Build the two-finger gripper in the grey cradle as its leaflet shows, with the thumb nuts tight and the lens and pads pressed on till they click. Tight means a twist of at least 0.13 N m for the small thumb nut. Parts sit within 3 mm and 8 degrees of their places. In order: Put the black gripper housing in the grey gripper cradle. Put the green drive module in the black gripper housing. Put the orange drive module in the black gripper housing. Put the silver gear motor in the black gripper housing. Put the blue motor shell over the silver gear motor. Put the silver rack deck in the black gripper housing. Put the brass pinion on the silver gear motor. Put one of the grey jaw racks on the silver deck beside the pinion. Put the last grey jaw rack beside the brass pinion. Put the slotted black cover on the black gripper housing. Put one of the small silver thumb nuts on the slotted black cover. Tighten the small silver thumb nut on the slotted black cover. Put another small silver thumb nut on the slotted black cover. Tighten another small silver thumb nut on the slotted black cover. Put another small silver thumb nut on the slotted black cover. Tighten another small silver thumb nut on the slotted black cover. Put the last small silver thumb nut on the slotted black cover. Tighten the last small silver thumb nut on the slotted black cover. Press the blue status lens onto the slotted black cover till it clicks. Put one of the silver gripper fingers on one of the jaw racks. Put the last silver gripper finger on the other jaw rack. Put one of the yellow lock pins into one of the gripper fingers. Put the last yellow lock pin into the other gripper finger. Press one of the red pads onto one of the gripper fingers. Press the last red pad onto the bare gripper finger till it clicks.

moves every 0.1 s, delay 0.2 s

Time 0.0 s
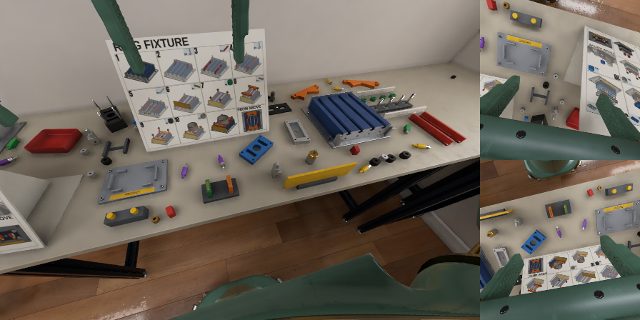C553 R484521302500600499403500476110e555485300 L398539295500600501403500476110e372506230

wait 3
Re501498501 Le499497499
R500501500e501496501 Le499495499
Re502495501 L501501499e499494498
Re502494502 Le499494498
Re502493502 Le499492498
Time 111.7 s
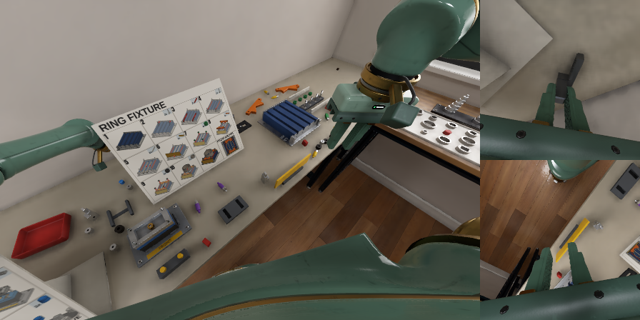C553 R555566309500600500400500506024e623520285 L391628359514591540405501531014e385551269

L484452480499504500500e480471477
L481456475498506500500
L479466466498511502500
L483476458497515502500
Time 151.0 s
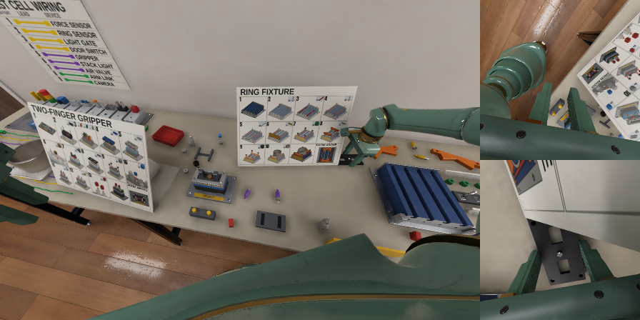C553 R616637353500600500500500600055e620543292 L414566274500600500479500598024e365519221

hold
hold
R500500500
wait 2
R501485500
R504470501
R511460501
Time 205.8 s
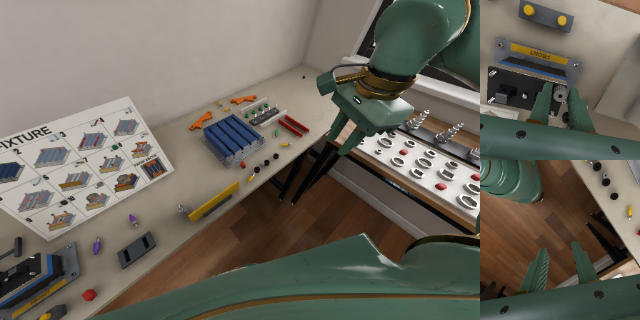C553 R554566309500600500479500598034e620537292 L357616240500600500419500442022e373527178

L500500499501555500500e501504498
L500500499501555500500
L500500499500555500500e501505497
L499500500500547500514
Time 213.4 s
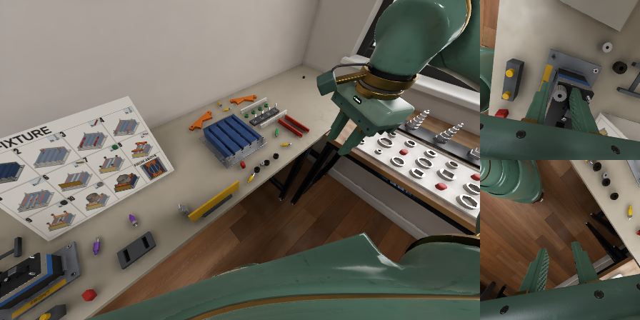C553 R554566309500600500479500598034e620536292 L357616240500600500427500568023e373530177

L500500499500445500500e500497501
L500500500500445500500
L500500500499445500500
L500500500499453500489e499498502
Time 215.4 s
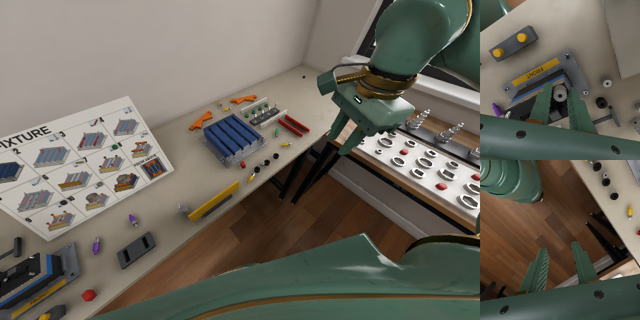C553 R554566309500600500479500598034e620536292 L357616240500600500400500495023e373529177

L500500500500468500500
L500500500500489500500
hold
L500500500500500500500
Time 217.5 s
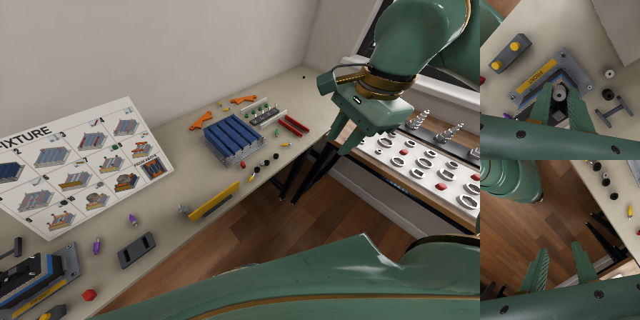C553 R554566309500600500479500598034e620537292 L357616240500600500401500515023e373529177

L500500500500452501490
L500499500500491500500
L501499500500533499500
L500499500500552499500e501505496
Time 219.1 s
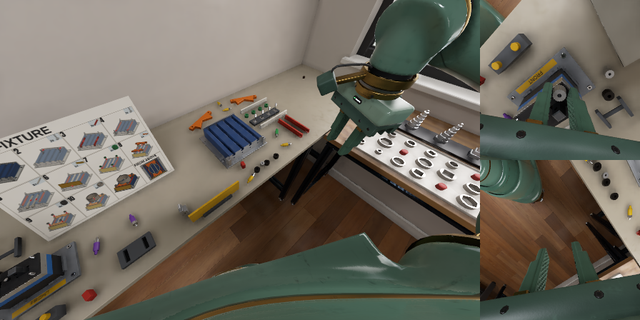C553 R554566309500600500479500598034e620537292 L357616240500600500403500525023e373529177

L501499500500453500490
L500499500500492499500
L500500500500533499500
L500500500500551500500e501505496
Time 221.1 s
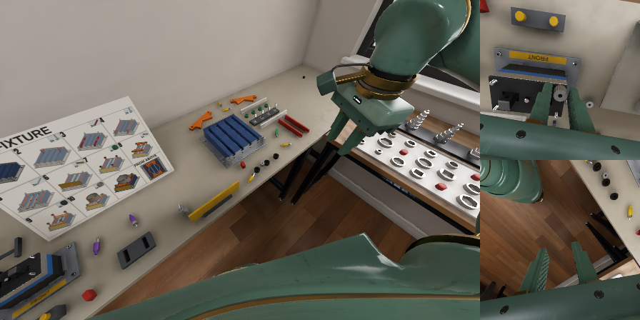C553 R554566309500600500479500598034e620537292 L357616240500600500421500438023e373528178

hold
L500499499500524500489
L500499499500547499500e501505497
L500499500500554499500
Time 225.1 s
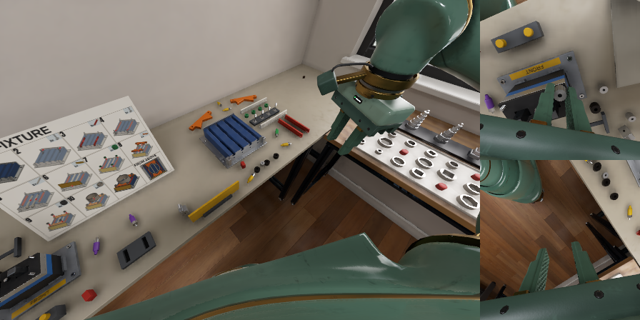C553 R554566309500600500479500598034e620536292 L357616240500600499400500500017e373529177

L500500500500547500515
L500500500500508500506
L500500500500467500500
L500500500500449500500e500497500
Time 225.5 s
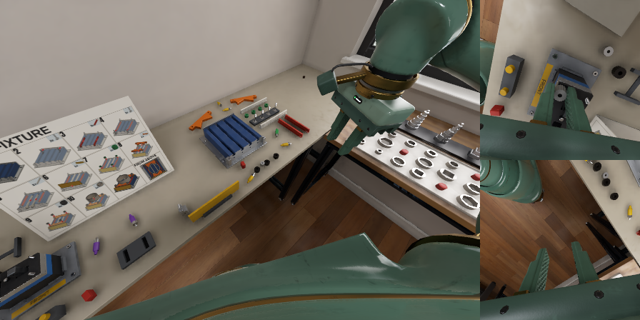C553 R554566309500600500479500598034e620536292 L357616240500600500430500571025e373530176

L500500500500445500500
L500499500500445500500
L500499500499445500500e499497502
L500500499499445500500
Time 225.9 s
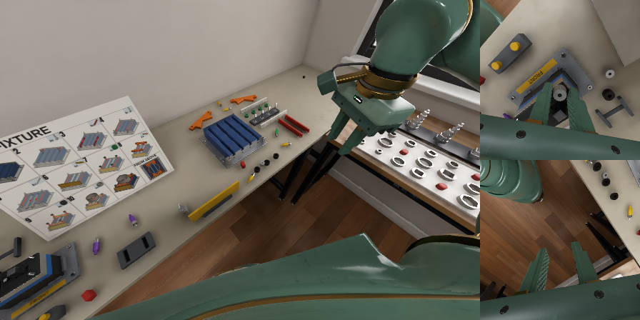C553 R554566309500600500479500598034e620536292 L357616240500600500401500515023e373529177

L500500500500449501500
L500500500500468500500
L501499500500489500500
hold
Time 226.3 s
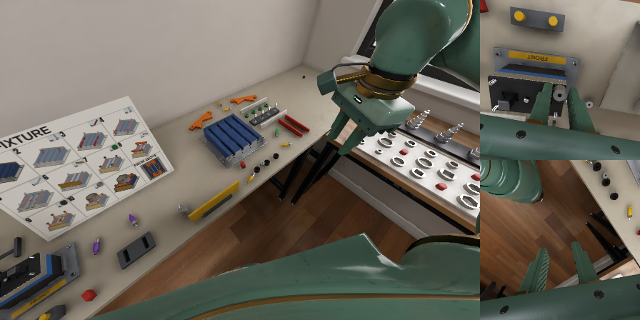C553 R554566309500600500479500598034e620536292 L357616240500600500421500438023e373527178

hold
hold
hold
L500500500500523500489e501505496
L500500500500547499500
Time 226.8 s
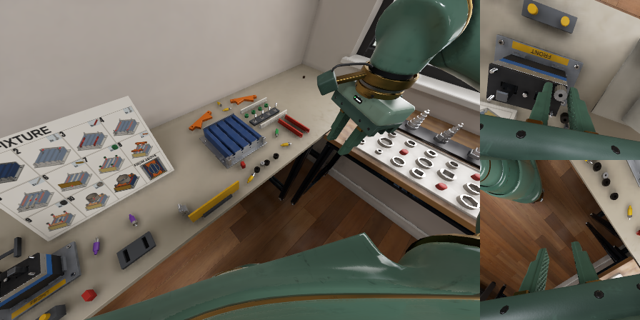C553 R554566309500600500479500598034e620536292 L357616240500600500428500431023e373526178

L500500500501555499500
L500500500501555500500e501504497
L500500500500555500494
L500500500500553500500
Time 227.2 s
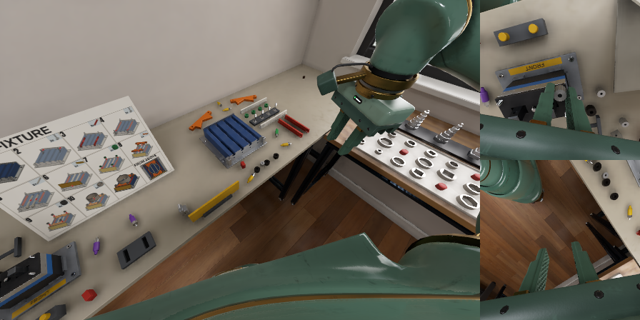C553 R554566309500600500479500598034e620536292 L357616240500600500401500490017e373528177

L500500500500540500500e501504497
L500499500500526500500
L500499500500519500500
L500499500500518500500
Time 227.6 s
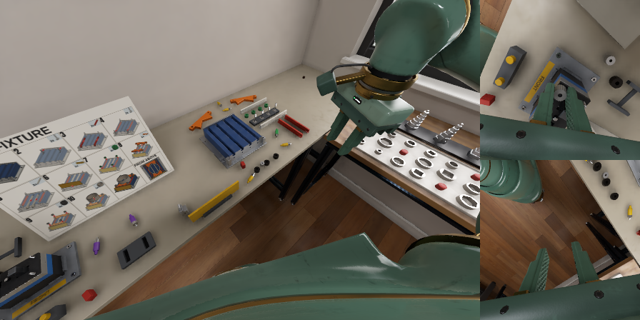C553 R554566309500600500479500598034e620536292 L357616240500600500416500554017e373530177

L500500500500498500500
hold
L500500500500496500500
hold
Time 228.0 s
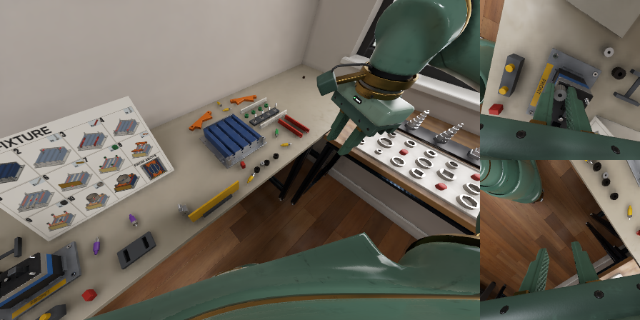C553 R554566309500600500479500598034e620536292 L357616240500600500422500562017e373530177

hold
L500500500500500500515
L500500500500500500506
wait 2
L500499499500499500500
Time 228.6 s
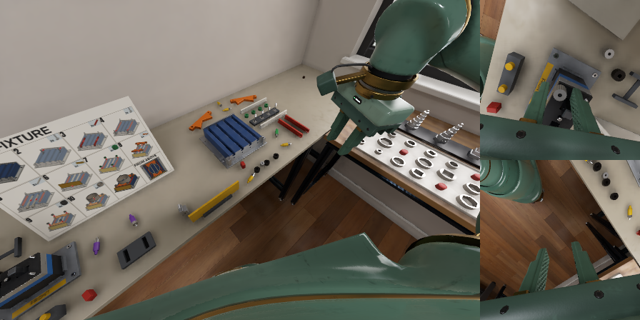C553 R554566309500600500479500598034e620536292 L357616240500600500421500562030e373530177

L500499500500484500500
L501500500500465500500e500499500
L501500499500456500500
L500499499500454501500
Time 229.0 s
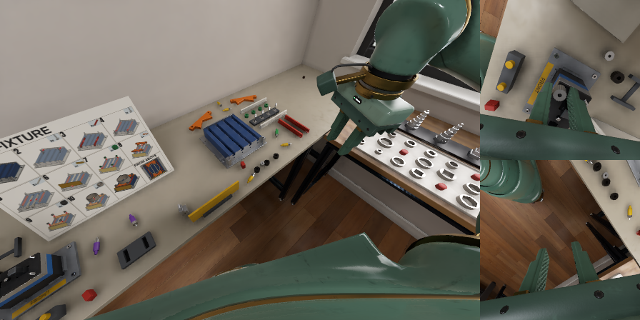C553 R554566309500600500479500598034e620537292 L357616240500600500416500554023e373529177

L500499500500453501500e499498503
L500500500500453500500
L500500500500453500500
L500500500500455500500e500499500
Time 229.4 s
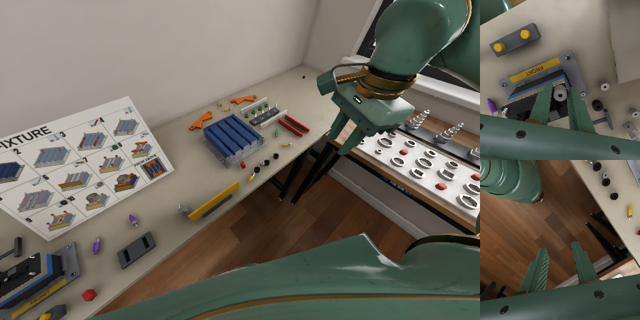C553 R554566309500600500479500598034e620536292 L357616240499600500401499487023e373528177

L500500500500469500500
L500500500500488500500
hold
L500499500500500500477
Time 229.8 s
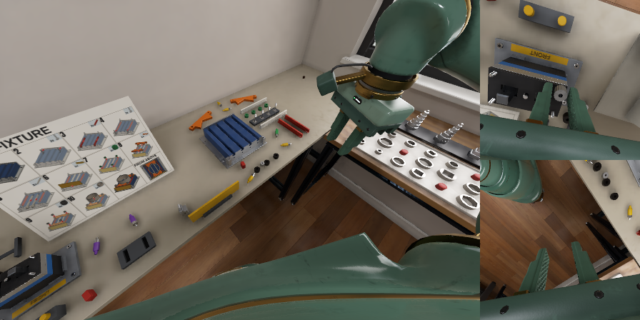C553 R554566309500600500479500598034e620536292 L357616240500600500426500432023e373528178

hold
hold
hold
L501500500500501500500
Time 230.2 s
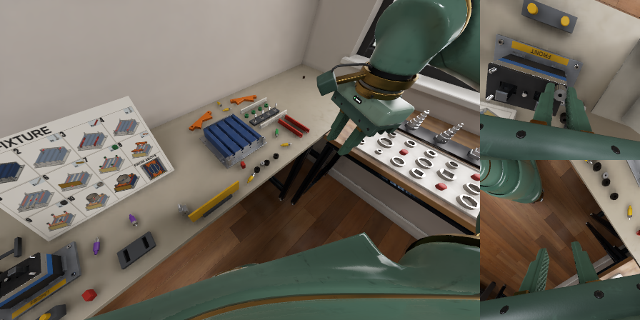C553 R554566309500600500479500598034e620536292 L357616240500600499428499431017e373527178

L501500500500510500500
L501500500500520500500
L501500500500525499500
L500500500500526499500
L500500500500527500500
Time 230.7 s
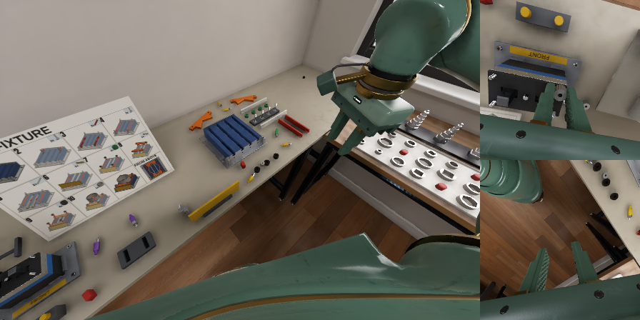C553 R554566309500600500479500598034e620536292 L357616240499600500419499442017e373527178

L500500500500527500500e501504497
L500500500500526500500
L500500500500525500500
L500500499500518500500
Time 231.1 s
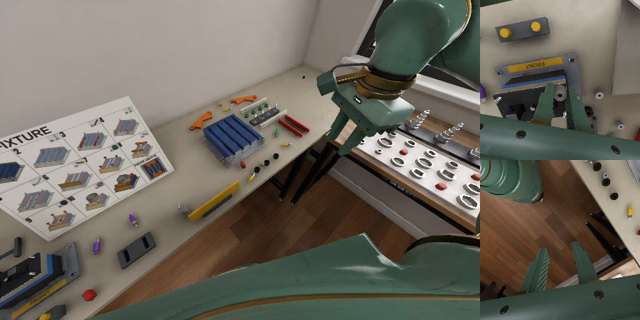C553 R554566309500600500479500598034e620536292 L357616240500600499402500479017e373528178

hold
hold
L500499499500500500514
L500499499500500500506
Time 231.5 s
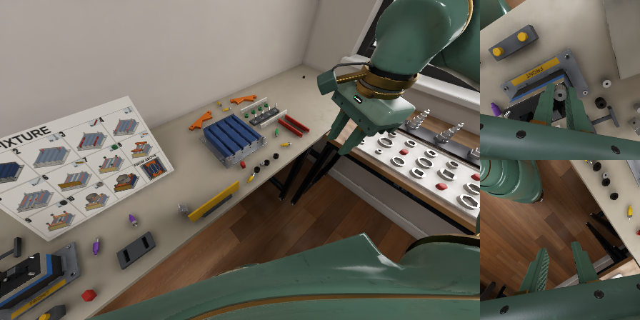C553 R554566309500600500479500598034e620536292 L357616240500600499400500504017e373528177

hold
hold
hold
L500500500
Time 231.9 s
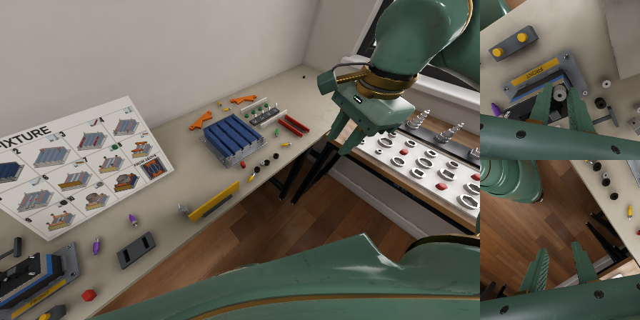C553 R554566309500600500479500598034e620536292 L357616240500600499400500504023e373528177

hold
hold
L500500500500500500477
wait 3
L500500500500503500500
L500500500500510500500
L500500500500515500500
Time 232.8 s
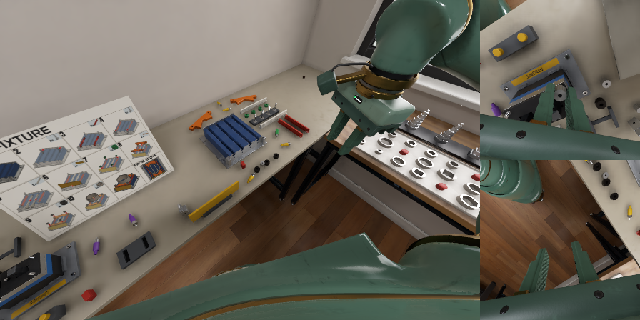C553 R554566309500600500479500598034e620536292 L357616240500600499400500504017e373528177

L500500500500499500500
hold
hold
hold
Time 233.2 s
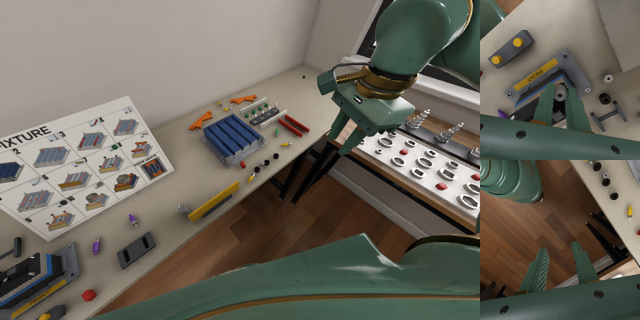C553 R554566309500600500479500598034e620536292 L357616240500600499401500512017e373528177

hold
L500500500500509500500
L500500500500518500500
L500500500500522500500
L500500500500522500500
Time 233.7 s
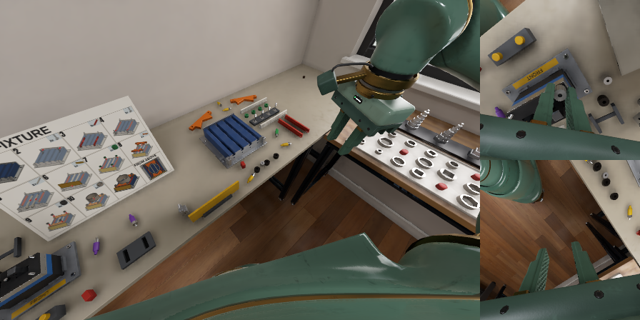C553 R554566309500600500479500598034e620536292 L357616240500600499401500515017e373528178

L500500499500522500500e501504498
L500500499500522499500
L500499500500521499500
L500499500500521500500
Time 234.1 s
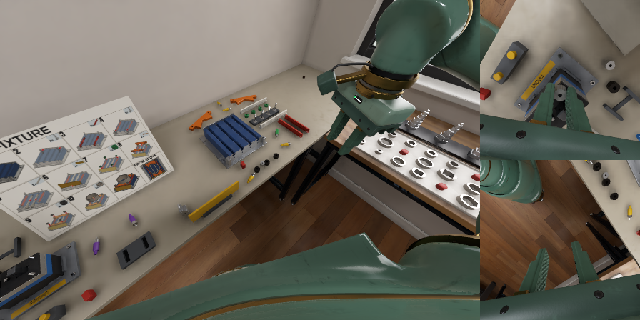C553 R554566309500600500479500598034e620536292 L357616240499600499411500546017e373529177

L500500500500522500500
L500500500500520500500
L500500500500512500500
hold
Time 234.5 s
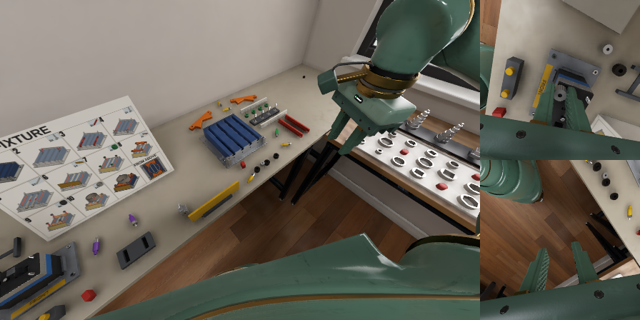C553 R554566309500600500479500598034e620536292 L357616240500600499431500572017e373529177

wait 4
L499500499
hold
hold
R493510507500499500500 L499500499500501500515
R485521516500497500500 L499498499500501500508
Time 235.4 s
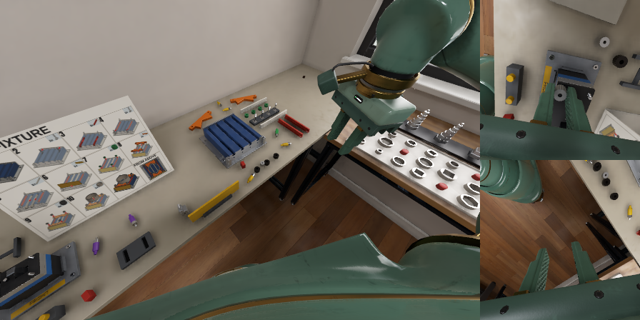C553 R554566309500600500479500598034e620536292 L357616240499600499439500579017e373529177

R480530524500496500500 L500486500e503501495
R477535528500495500503 L501474501e505498492
R476537528501495500500 L502469502e505495493
R475537528501495500495 L503469505e502495499
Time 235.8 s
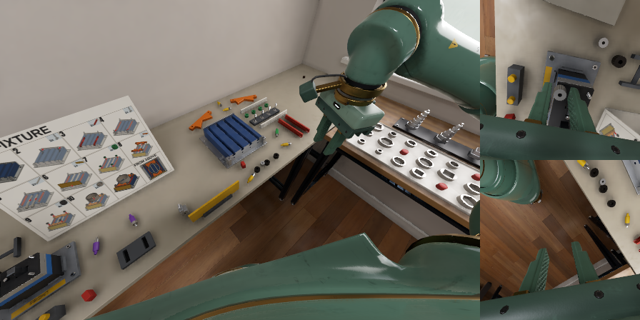C553 R549574316500600499476501597034e616540297 L357614240499600499439500579025e374529176

R475537529501495501500 L508470517e496498507
R475537530501495501500 L513470530
R475537530501495500505 L516470537
R475537529501495500500 L517471539
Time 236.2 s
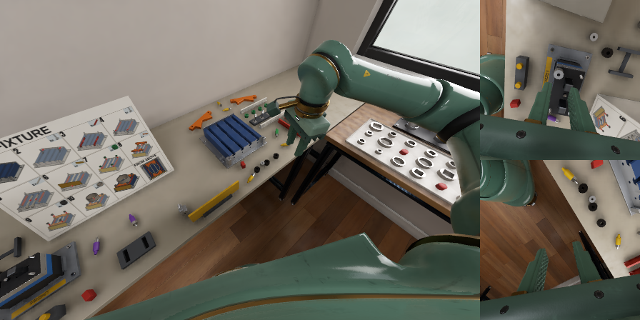C553 R538590328500600499468501595037e606548306 L359600244499600500439500579025e375527175

R476539527501495501500 L520472539
R478541525502495501500 L523473537
R485544518502495501500 L527473536
R491545511501495500500 L530474533
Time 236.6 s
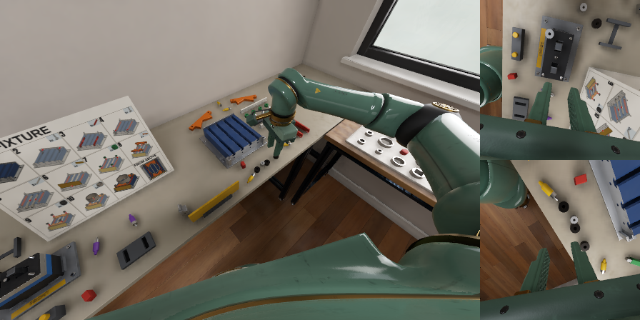C553 R527607341501600499462501592032e594556312 L366587260499600500439500579025e368529187

R496539505501496500500 L535476526
R498529502501497501503e495518494 L541480518
R500515500 L547484508
R501504500501499500495 L550487500
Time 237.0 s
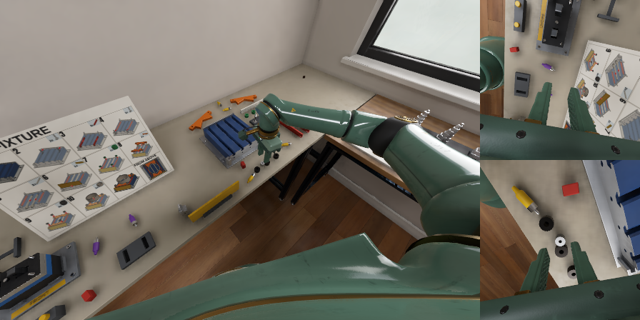C553 R523626346501600499456501590032e586565312 L379575273500600500439500579025e363536204

L549489497
L546490497500500499500e501496530
L538492497e501492524
L528493498e502492520
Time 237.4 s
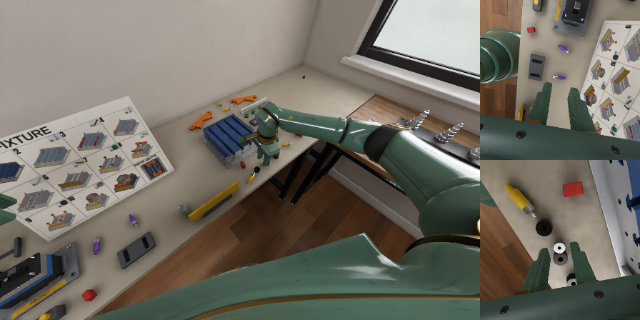C553 R523630347501600500454500589030e586568311 L400569275500600500439500579025e362538218

L516496498500500499500e501494510
L506499499e501498504
hold
hold
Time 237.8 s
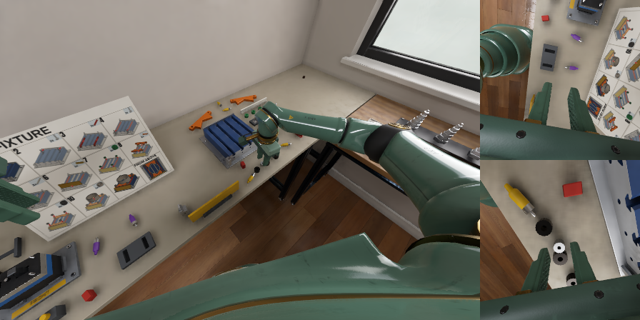C553 R523630347500600500454500589030e586568311 L412566274500600500439500579025e363535226

R501506499
R501512499500501501500
R501515500
R500514500
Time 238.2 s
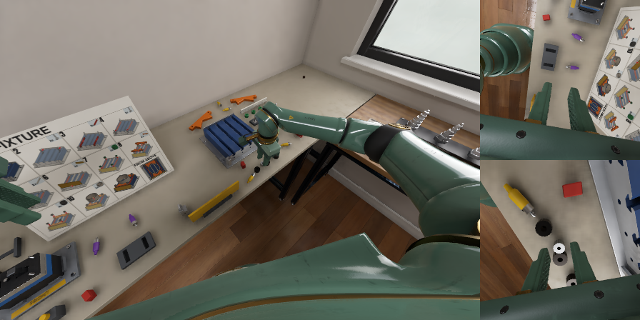C553 R523631347500600500454500589030e586568311 L413566274500600500439500579025e363535227

R500508499
R500502499
hold
R500499500500500500470
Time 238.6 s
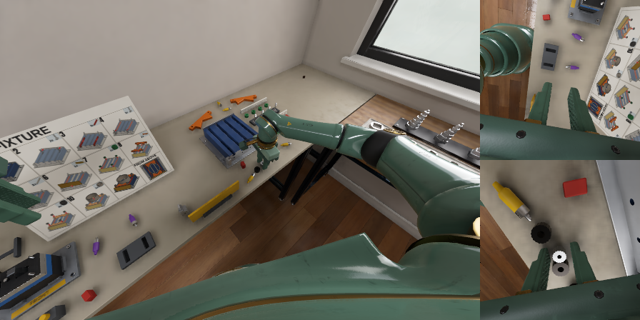C553 R523636347500600500455500589030e585571310 L413566274500600500439500579025e363535226

hold
hold
hold
hold
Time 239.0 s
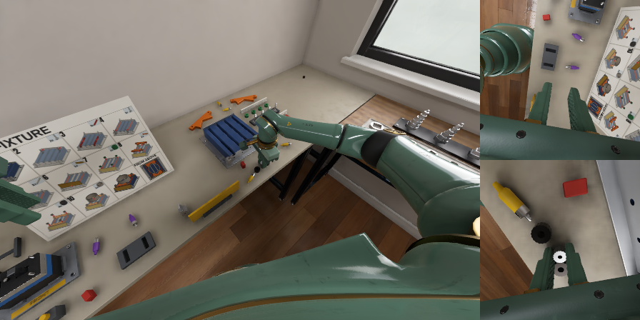C553 R523636347500600500455500589017e585571310 L413566274500600500439500579025e363535226

hold
R501485499
R501469500500499500500
R500456500500497500500
R501450499499494500500
R506448499499491499500
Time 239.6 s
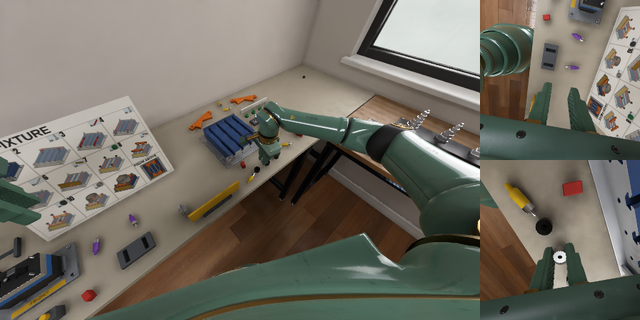C553 R523627347500600501454499589017e587567311 L413566274500600500439500579025e363535226

R514450497499489499500
R528463493499488500500e527479492
R543479490499488500500
R551489488499488500500
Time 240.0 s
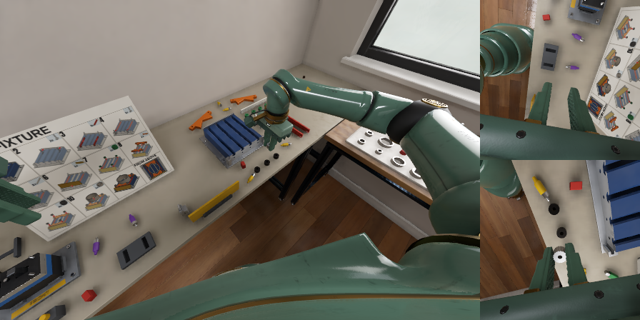C553 R527606346500600501441499581017e591554313 L413566274500600500439500579025e363535226

R553493487499489500500
R552495487499490499500
R549496488500490499500
R541496490500491500500
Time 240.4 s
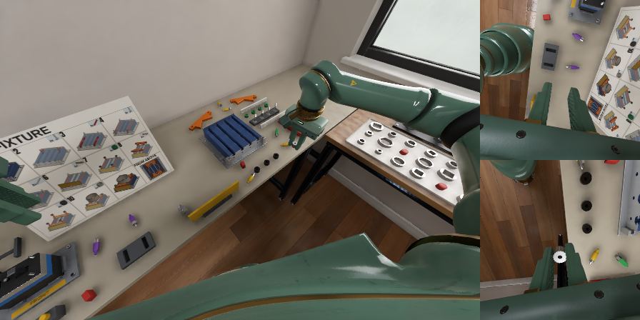C553 R549601340499600500428499570017e609549303 L413566274500600500439500579025e363535226

R531497492499494500500
R517499496
R505500499
hold
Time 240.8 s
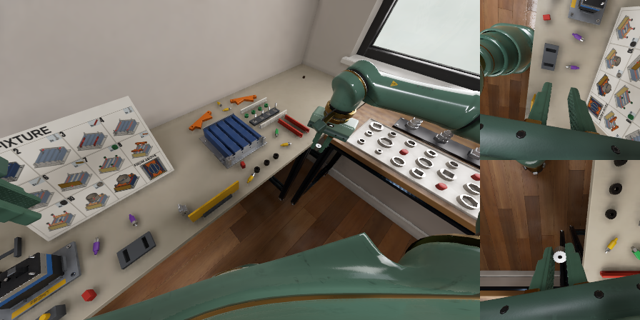C553 R565600337499600500421500561017e621544291 L413566274500600500439500579025e363535226

hold
hold
B500502502
B499507506
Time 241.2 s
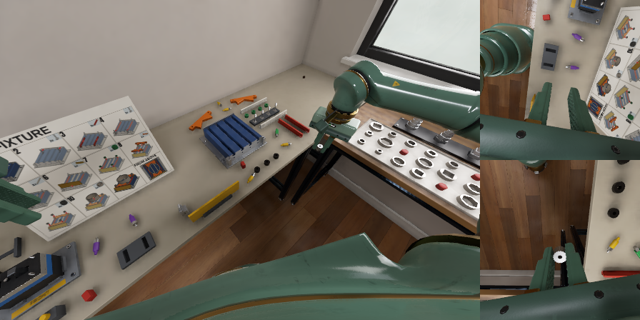C553 R565600337500600500421500561017e621544290 L413566274500600500439500579025e363535226

B499512511
B499517515
B498522519
B497526523
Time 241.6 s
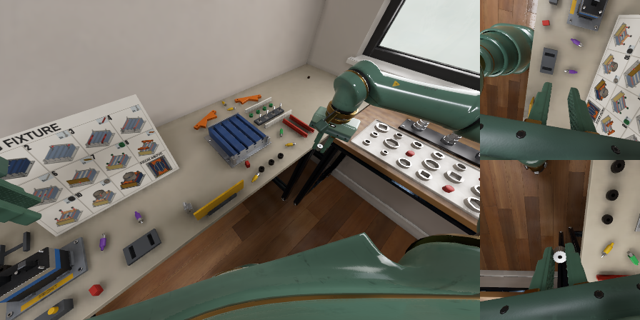C553 R565600337500600500421500561017e622544290 L413566274500600500439500579025e364535228

B497530527
B496535531
B496539535
B495542538
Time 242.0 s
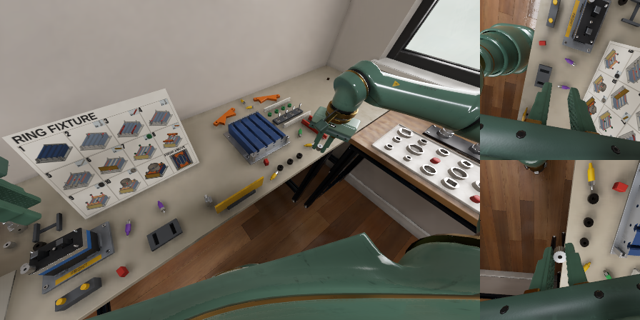C553 R565600337500600500421500561017e624544289 L413566274500600500439500579025e365535229

B495545540
B495548543
R500499499 B494551545
B493553547
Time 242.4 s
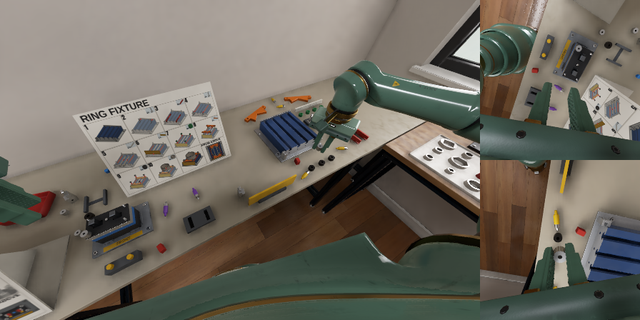C553 R565600337500600500421500561017e625544289 L413566274500600500439500579025e366535229

B493554548
B493556549
B493556550
B493556551
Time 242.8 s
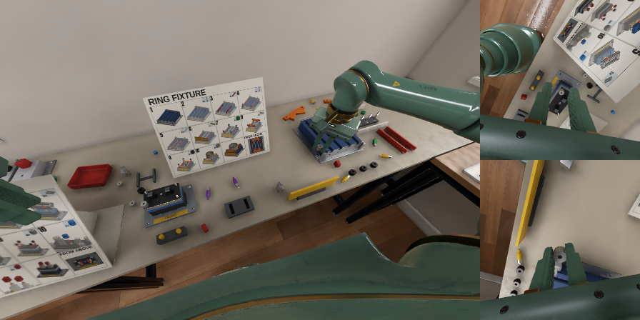C553 R565600337500600500421500561017e626544289 L413566274500600500439500579025e366535230

B493556551
B493556550
B493556549
B494554548
